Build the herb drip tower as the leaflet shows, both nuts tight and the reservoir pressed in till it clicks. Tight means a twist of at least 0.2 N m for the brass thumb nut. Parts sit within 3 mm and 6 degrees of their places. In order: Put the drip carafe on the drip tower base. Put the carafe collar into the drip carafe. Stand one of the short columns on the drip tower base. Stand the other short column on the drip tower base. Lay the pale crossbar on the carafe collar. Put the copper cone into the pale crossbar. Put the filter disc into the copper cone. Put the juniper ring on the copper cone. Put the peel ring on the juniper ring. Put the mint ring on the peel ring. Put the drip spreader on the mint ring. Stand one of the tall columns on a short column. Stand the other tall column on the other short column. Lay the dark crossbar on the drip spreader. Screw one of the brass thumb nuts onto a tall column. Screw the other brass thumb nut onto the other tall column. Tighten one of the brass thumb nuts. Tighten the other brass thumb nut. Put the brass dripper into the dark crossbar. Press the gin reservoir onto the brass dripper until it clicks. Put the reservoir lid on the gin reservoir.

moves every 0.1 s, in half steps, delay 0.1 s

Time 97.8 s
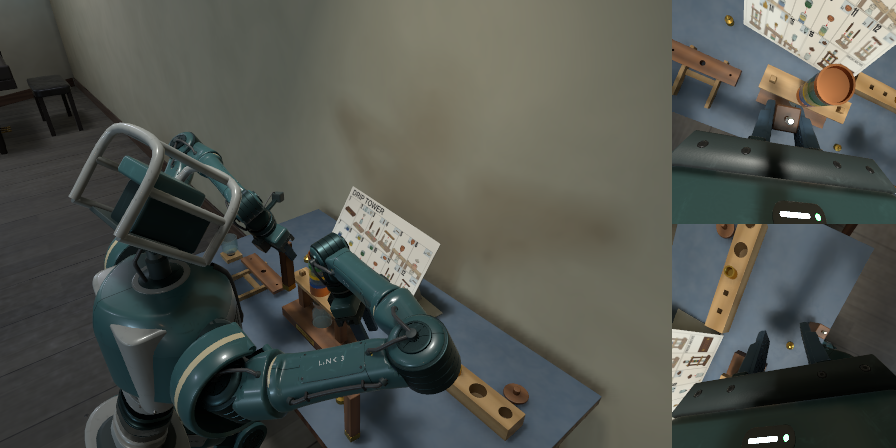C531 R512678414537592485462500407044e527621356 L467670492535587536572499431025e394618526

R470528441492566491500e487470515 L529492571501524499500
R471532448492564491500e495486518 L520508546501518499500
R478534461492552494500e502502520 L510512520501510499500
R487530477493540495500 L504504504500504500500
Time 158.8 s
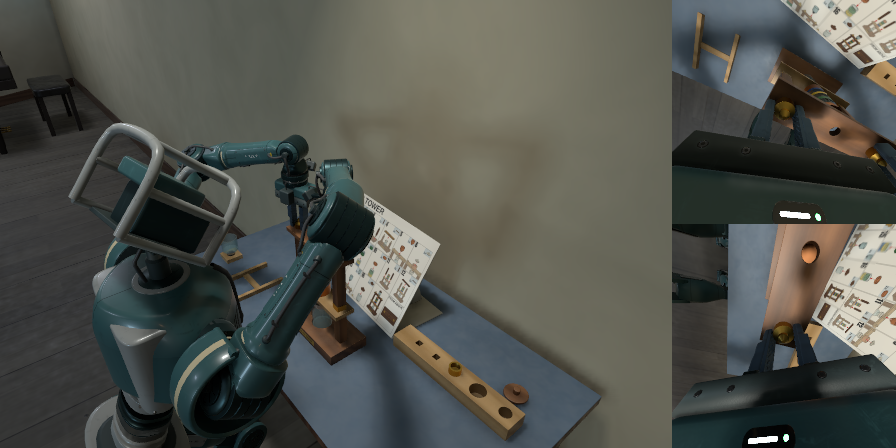C531 R496661466500600500559500581027e499593392 L471661503500600500564500423026e403625528

R500498503500610500500 L499502499500612500500
R501498501501572499500 L501502499500574500500
R503498500501530499500
hold
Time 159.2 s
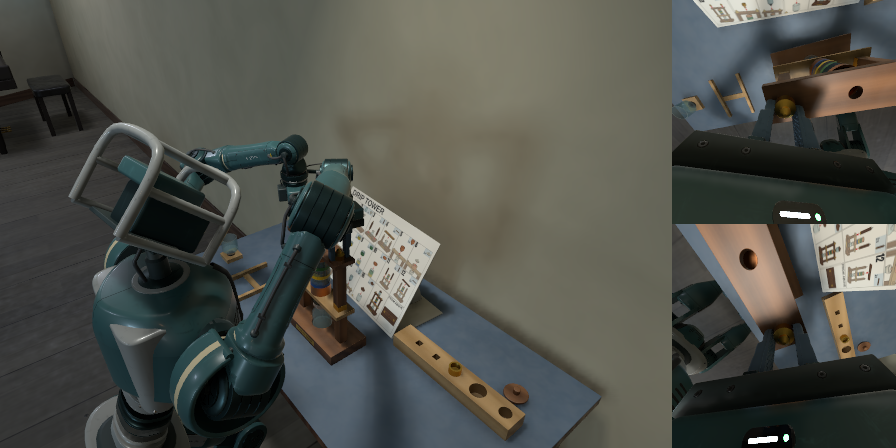C531 R496661467500600499592501540026e493590393 L471661504500600500518500402025e404628529

hold
R500496500501500499510 L500500497500504500510
R500492500501500499509 L500496497
hold
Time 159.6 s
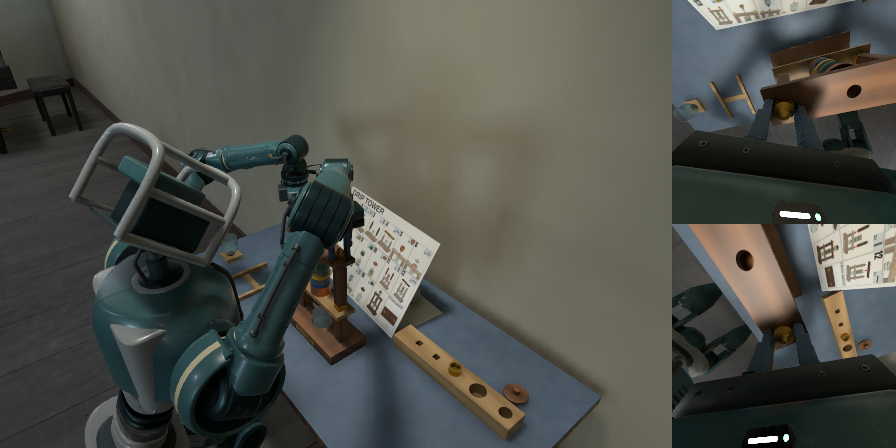C531 R496661467500600500592500540033e493590393 L471661503500600500516500401035e404628529

R500498500500492500500 L500498500500492500500
R500502500500454500500 L500500500500454500500e496488496
R500502500499412501500e530518497 L500500500500412500500
R500502500499390501500 L500498500500390500500
